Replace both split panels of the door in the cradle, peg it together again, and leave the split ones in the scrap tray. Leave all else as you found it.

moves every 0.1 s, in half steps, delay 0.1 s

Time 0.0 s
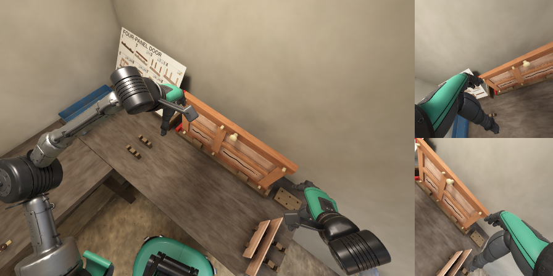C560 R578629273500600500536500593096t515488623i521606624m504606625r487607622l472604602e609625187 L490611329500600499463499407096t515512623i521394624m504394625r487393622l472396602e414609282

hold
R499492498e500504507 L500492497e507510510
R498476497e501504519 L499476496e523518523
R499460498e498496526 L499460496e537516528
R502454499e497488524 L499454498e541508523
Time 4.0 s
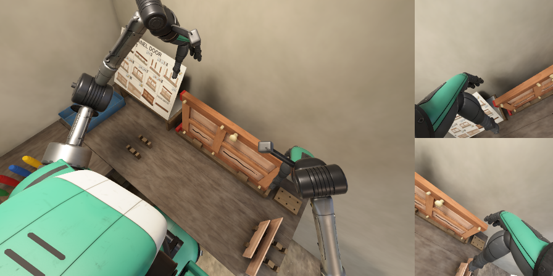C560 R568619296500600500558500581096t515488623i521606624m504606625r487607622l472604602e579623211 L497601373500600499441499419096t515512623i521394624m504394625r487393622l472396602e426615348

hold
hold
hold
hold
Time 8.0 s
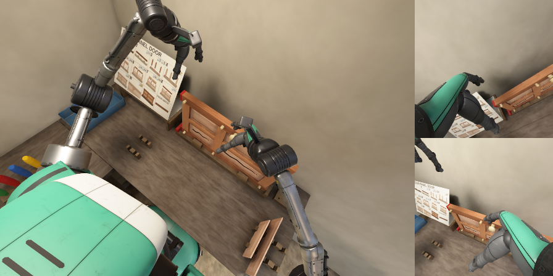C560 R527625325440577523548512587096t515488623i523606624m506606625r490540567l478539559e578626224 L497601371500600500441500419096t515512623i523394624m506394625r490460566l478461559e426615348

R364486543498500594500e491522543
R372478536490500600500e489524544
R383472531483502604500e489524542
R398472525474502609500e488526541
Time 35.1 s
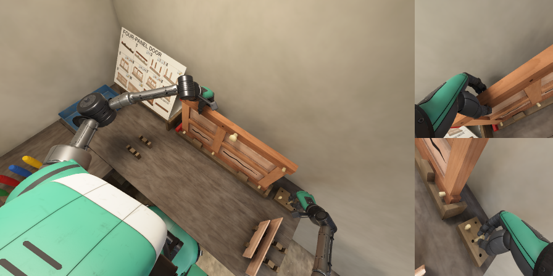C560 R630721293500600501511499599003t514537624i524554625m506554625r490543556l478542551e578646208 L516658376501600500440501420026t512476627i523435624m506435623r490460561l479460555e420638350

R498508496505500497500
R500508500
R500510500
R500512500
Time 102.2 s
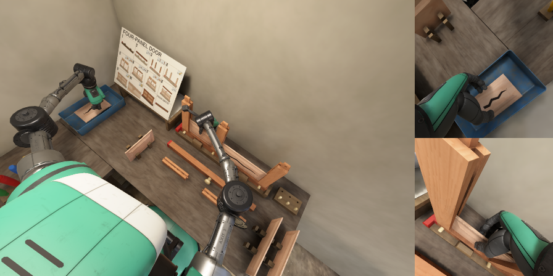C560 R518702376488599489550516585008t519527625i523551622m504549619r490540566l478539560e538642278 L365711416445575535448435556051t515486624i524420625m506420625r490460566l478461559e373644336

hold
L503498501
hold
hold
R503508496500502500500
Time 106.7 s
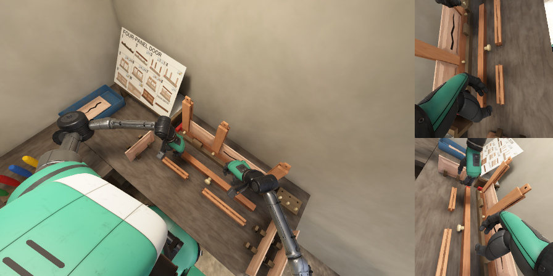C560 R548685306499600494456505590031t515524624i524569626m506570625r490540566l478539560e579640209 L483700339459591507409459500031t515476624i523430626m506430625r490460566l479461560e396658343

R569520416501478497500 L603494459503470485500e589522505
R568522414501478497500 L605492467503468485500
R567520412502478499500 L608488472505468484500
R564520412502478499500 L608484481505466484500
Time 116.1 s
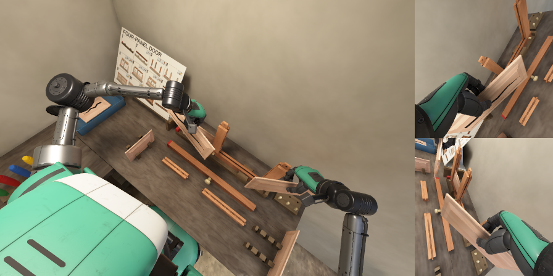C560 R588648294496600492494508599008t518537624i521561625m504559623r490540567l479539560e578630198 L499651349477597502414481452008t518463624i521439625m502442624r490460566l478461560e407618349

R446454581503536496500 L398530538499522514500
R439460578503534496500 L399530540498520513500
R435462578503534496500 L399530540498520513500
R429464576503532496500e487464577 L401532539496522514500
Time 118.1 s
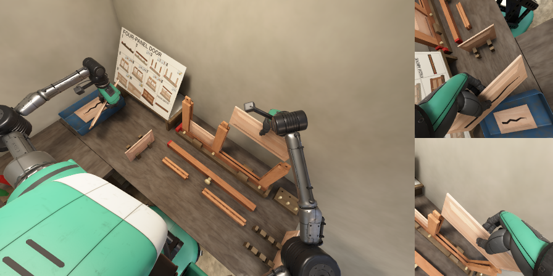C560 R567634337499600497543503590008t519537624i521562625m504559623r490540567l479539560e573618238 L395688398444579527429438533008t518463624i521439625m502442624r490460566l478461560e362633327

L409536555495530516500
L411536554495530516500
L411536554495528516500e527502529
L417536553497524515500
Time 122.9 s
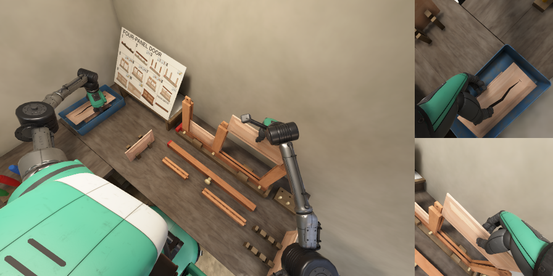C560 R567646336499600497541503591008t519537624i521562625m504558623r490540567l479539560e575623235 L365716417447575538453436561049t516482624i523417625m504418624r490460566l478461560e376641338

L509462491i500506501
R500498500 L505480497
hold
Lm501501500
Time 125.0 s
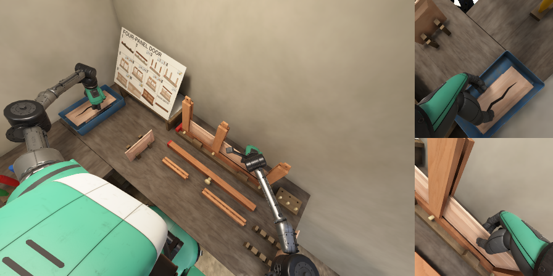C560 R567699336498600497541503591008t519537624i521562625m504558623r490540567l479539560e576643230 L367710415446575538453436561051t515486624i523420625m507421625r490460566l478461560e372637336

R500518500
hold
R499502498
hold
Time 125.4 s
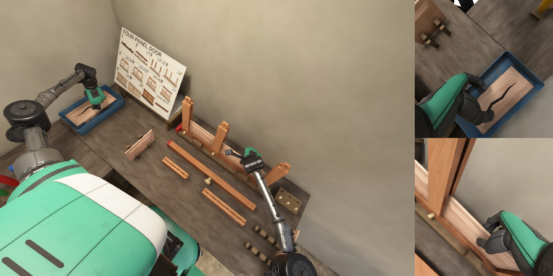C560 R567702336498600498541503591008t519537624i521562625m504558623r490540567l479539560e576645231 L367709415446575538453436561051t515486624i523420625m507421625r490460566l478461560e372637336

hold
hold
Rt500512496i500493498m500495498 L515494494501496497500t500498500i500501500m500501500
Rt500501500i500499500m500499500 L536488487503488496500t500493499i500504499m500504499r500500499l501500499
R501500497t500499500i500501500m500501500 L559480480503480494500t500498500i500501500m500501500r500499500l501500500
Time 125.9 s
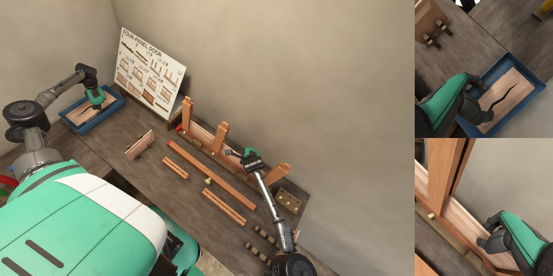C560 R567702336498600498541503591009t519537625i521562625m504559623r490540567l479539560e576645231 L369709415446576538451436560049t515485624i523421625m507421625r490460566l478461560e372637336

R501496497t500499500i500502500m500502500 L579474474504474491500t500501500r500500501
R500484500t500498500i500502500m500502500 L592472469506470490500r500500501
R500464500t500498500i499502500m500502500 L598472466508468489500
R496440497t498489500i500508500m500510501r500500499 L599472465508468489500
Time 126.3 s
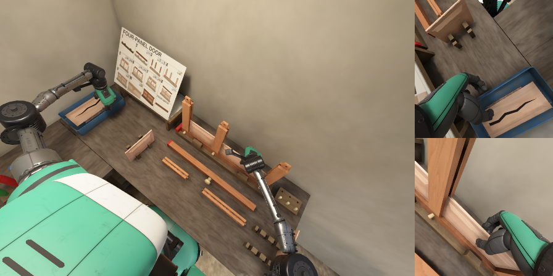C560 R568700336498600497541503591014t519535625i521565625m504561623r490540567l479539560e576644230 L386704409444577530437437546048t515484624i524421625m507422625r490460566l479461560e369636334

R492428489500502500500t497484500i502514500m501516502 L598472464507468487500
R475450461500510500500t497483500i503513500m502516502 L597474462505468488500
R459484431500516500500i502507500m502509501e510488451 L597476460505466488500
R461526419500518500500i501501500m501502500e508502443 L598478459507466487500
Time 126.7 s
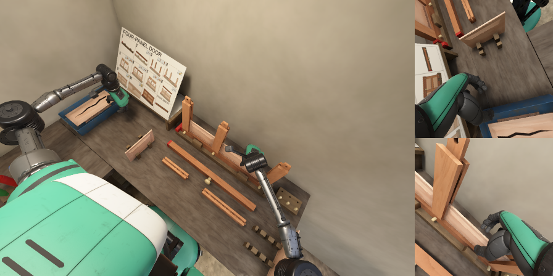C560 R564689330499600498545503589045t516518625i523578626m505578625r490540567l479539560e577641228 L407699401445581521424441527048t515485624i524421625m507422625r490460566l479461560e369635333

R474552421500516500500i501499500e506512443 L597480457508466485500
R478568424500512500500e502520444 L596484456508468485500
R476566425499508498500e501518443 L596488454506468486500
R472564422499506498500e498516445 L594494450506468486500
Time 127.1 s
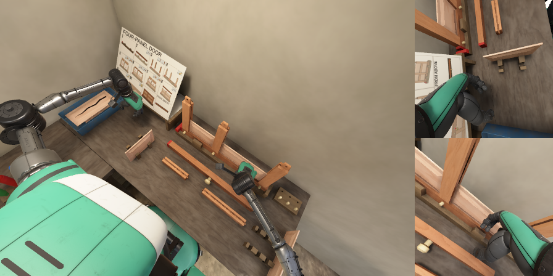C560 R558700314499600499555501584048t516515625i524578626m506578625r490540566l479539560e579642216 L427695391449585513415448504048t515485624i524421625m507422625r490460566l479461560e370634334

R469564421499504498500 L592500447507468483500
R468562422502504499500 L589506441509468482500
R468560422502504499500 L585514439507468483500e512498510
R471558429500504500500 L579520435506468481500
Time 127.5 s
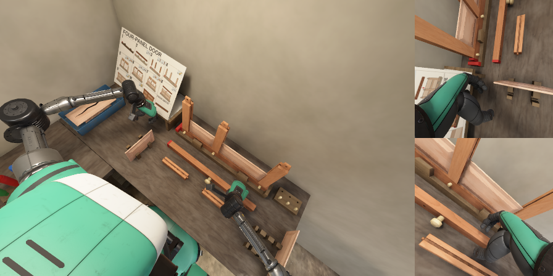C560 R552713297500600500557500582048t516515625i524578626m506578625r490540566l479539560e578646204 L447696379457590507411459481048t515485624i524421625m507422625r490460566l479461560e372635336

R476558442 L572524435508468480500
R484550465500502500500 L564532432506468481500
R493538486 L562534433505468479500
R498520496 L559536432505466479500
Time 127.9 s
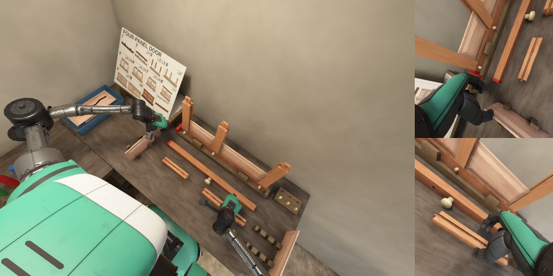C560 R547724287500600501559499581048t516515625i524578626m506578625r490540566l479539560e576649197 L462701365468595502413472459048t515485624i524421625m507422625r490460566l479461560e374636337

L555538432505466479500
L551540430503468480500
L548542429503468480500e537524519
L547544430505468479500e543530520
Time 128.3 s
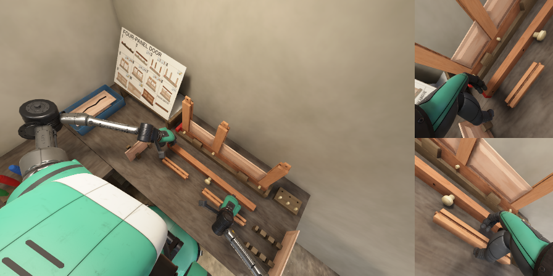C560 R547726287500600500559500581048t516515625i524578626m506578625r490540566l479539560e576650197 L474710350482598499422485439048t515485624i524421625m507422625r490460566l479461560e379640340

L545546431504468478500e551538518
L540550434503470480500
L535548443502474483500
R500500500 L522546461501484488500
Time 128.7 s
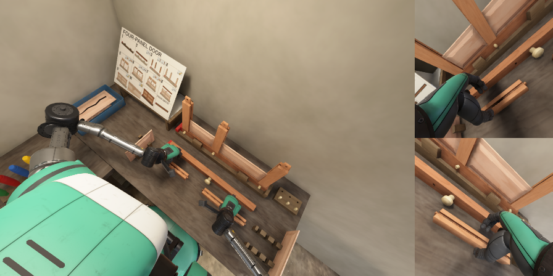C560 R547726287500600500559500581048t516515625i524578626m506578625r490540566l479539560e576650197 L484720336496600499436497423048t515485624i524421625m507422625r490460566l479461560e389648344

L509538484502492495500
L501522497
L498508501
hold
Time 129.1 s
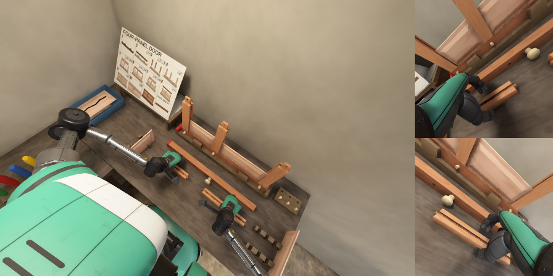C560 R547726287500600500559500581048t516515625i524578626m506578625r490540566l479539560e576650197 L486726332500600500441500419048t515485624i524421625m507422625r490460566l479461560e395654344

hold
R500506500498502501500t499504499i500497500m500498500 L500504500t500497500i500503500m500503500
R501512502t499509499i500491500m500492500 L501510502t500492500i500508500m500509500
R501518502t500504500i500498500m500499500 L499518503499498498500t500497500i500501500m500502500
R500524500500502500500t501514498i499494499m500494499r500500498l500500498 L499522503t501486498i500506499m499506498r500500498l500500498
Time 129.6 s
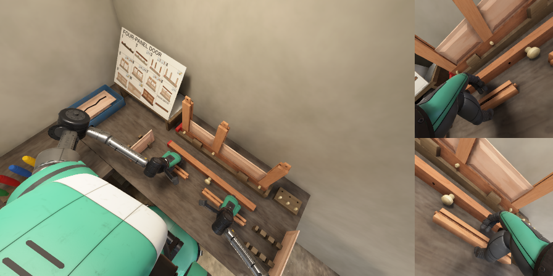C560 R547727287500600500560500580041t515519624i524575626m506575625r490540566l479539560e576651198 L486727333500600500441500419042t515482624i524425625m507425625r490460566l479461560e395655344

R500526500t500502500i500496500m500497500r500500499l501500500 L501524502t500498500i500504500m500504500r500500499l499500500
R500524500t500503500i500495500m500496500l500500501 L500522500t499498500r500500501l500500501
R500518500t500497500i500499500r500500501l500500501e501500511 L500516500t499503501m500500501r500500501l500500501
R500512500t501512497i499495498m500495498r500500499l500500499e500500509 L500512500t501487497i499506498m500506498r500500499l501500499
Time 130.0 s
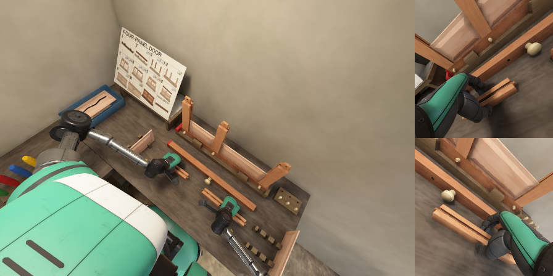C560 R548732287500600500561500579030t515525624i524569625m506570625r490540565l479539559e575653199 L486732333501600500441500419030t516475624i524430625m507431625r490460565l478461559e395657344

R500506500t502524493i499489497m500490497r500500497l501500497 L500506500t502474492i499512496m499512495r500500497l501500497
Rt503529490i499487496m500488495 Lt503471490i499514496m499513495r500500497
Rt502525491m500489496r500500497l501500497 Lt502476492i499512497m499512496r500500497l501500497
Rt502523493r500500497 Lt502478493i499511497m500511496r500500497
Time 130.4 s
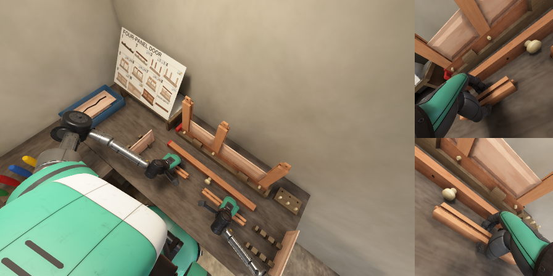C560 R547734287500600500561500580025t515529623i524568625m506568624r490540563l479539557e575653200 L486734333501600500441500419025t515472623i524432624m506432624r490460564l479461557e395658343

Rt502519494i498489497m500491497l500500498 Lt499495501i499510498m500510497l501500498
Rt501517495i499491498m500492498r500500497l500500498 Lt500484499
Rt501513497i499493499m499494499l500500498 Lt499485500
Rt501511497i499494499m499495499r500501497l500501498 Lt499479497
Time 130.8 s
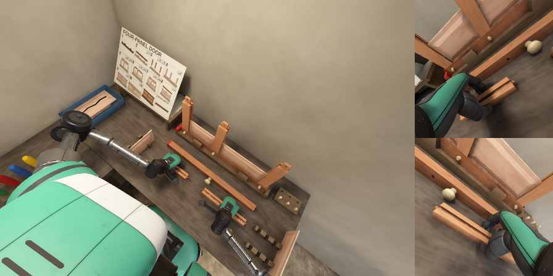C560 R548734287500600500561500580025t515529624i523568625m507568624r490540560l479539555e575653200 L486733333501600500441500419025t515475626i524435624m506435624r490460561l480461555e395657343

Rt501509498i499494499l500501498
Rt501508498i500495499m500496499
Rt501507498r499501499l500501499 Li499509497
Rl500501499
Rr500501499
Rt501510498i499495499r500501499l500501499
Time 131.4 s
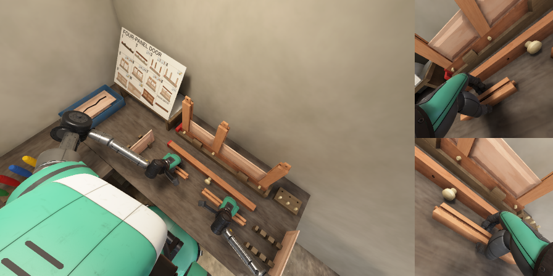C560 R547734287500600500561500580026t516527624i524568625m506568625r490541557l478541552e575653200 L486733333501600500442500419025t514474627i524434625m506434625r490460561l480461555e395657343

Rt501511498m500496499
Rr500502499
Rt501512498i499494499m500495499
Rt499505501
Rt501518498
Rt500519497m500495498
Rt501520496
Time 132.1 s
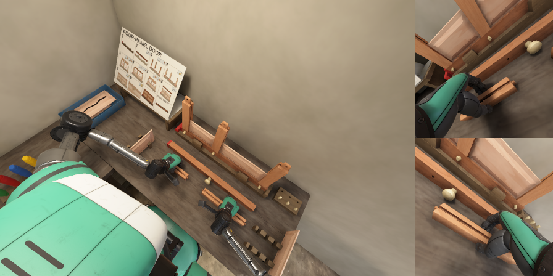C560 R548734287500600500561500580026t515527626i523568625m506568625r490543556l478542551e575653200 L486733333501600500442500419025t514474627i524434624m506434625r490460561l480461555e395657343

hold
Rt501518496i499492498m500494498
hold
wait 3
R501486502 L500488500
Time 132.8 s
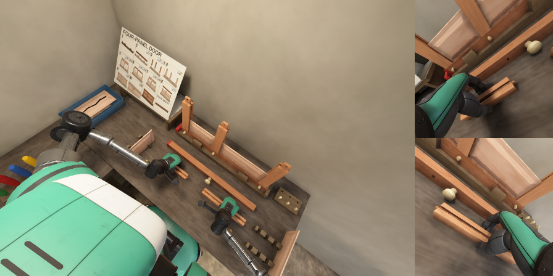C560 R547733287500600500561500580025t515529626i523569626m506569625r490543556l478542551e575653200 L486733333501600500442500419025t514474627i524434624m506434625r490460561l480461555e395657343

R502466504 L501466502
R505440518500498500500 L510438510e498472508
R506420533 L517418520498500501500e502462512
R511408546500496500500 L527406529e507458514
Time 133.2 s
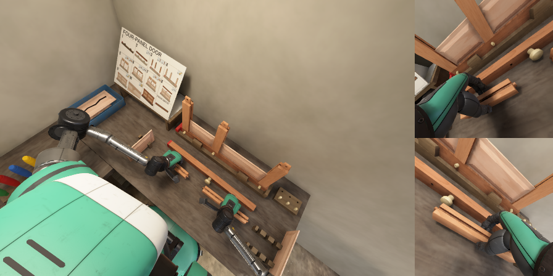C560 R548725289500600499560501580025t515529626i523569626m507570625r490543556l478542551e576651199 L487725334501600500441500419025t513474627i524435624m506434625r490460561l480461555e395655344

R513406554 L532404535e512460514
R515406558498496501500 L534404539498502501500e516462512
R516408555 L534404539e517464511
R516404552500498500500 L534402539e522462511
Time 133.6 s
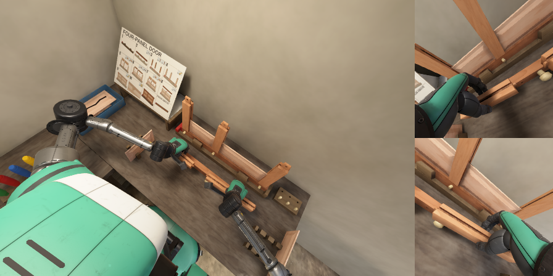C560 R551706301499600498558502581025t515529626i523569626m507570625r490543556l478542551e578645205 L494705342500600498441498419025t513474627i524435624m506434625r490460561l480461555e397646347

R517402550 L533402537498500501500e524464510
R517402545 L533402537e525464509
R516400543 L533402537e527464508
R516402543500502500500 L530404536498500501500e529464507
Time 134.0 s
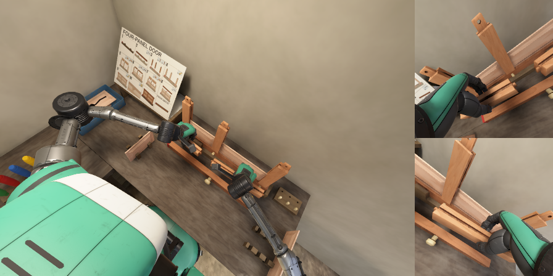C560 R555686311499600498558502582025t515529626i523569626m507570625r490543556l478542551e579639213 L501684350499600497441497420025t513474627i524435624m506434625r490460561l480461555e402638349

R516400543 L529402537e531466506
R515400542500502500500 L527402538e530464505
R514400540 L526402536497500499500e533466503
R514398540500502500500 L526400536e534460500
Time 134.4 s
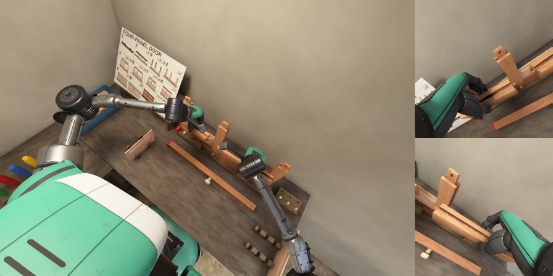C560 R558665320499600498559502581025t515529626i523569626m507570625r490543556l478542551e579633222 L507664358498600496441496420025t513474627i524435624m506434625r490460561l480461555e408631350

R517404541 L525406539
R524428550500502500500 L532432548500502500500
R534460556 L538462555
R533488550 L535490549
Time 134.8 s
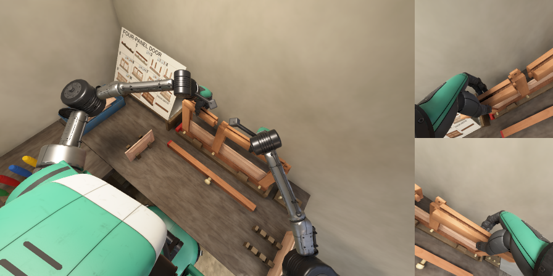C560 R562648330499600497560503580025t515529626i523569626m507570625r490543556l478542551e576625232 L513648367498600495440495420025t513474627i524435624m506434625r490460561l480461555e416624350

R526502536 L526504536
R513504516 L511506517
L502500504
hold
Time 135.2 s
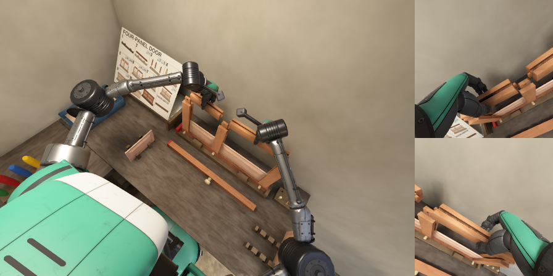C560 R567648336499600497560503580025t515529626i523569626m507570625r490543556l478542551e574625238 L518648374498600495440495420025t513474627i524435624m506434625r490460561l480461555e422624350

hold
R500500500
hold
R501500502
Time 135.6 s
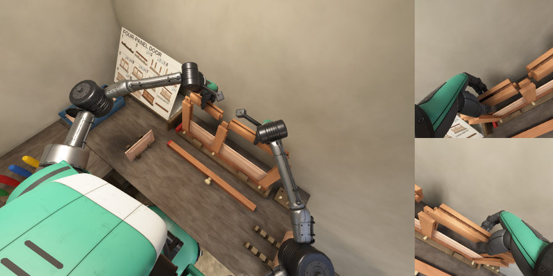C560 R567648336499600497560503580025t515529626i523569626m507570625r490543556l478542551e574625238 L518648374499600495440495420025t513474627i524435624m506434625r490460561l480461555e422624350

hold
hold
R497498499
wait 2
R502502499501504502500 L502502499498494501500
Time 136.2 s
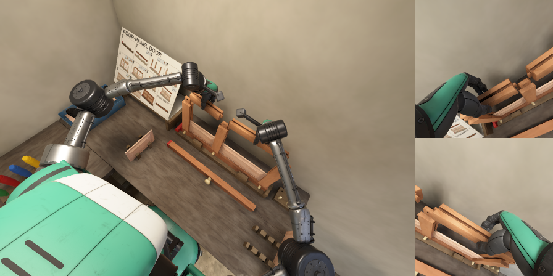C560 R567648336499600497560503580025t515529626i523569626m507570625r490543556l478542551e574625238 L518648374499600495440495420025t513474627i524435624m506434625r490460561l480461555e422624350

R504506498502506504500 L504506500497492504500
R504506498502504504500 L506506499497492504500
R502504499502502504500 L505504497496494502500
R499508498 L502500499498496501500
